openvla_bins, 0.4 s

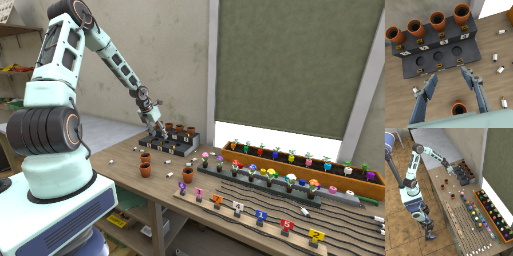R -186 35 1018, 21 71 67, 87 17 -46, 71. Base. Camera 516, -1 -94 -35

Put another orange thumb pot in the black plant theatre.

90 163 71 128 128 128 131 128 128 128
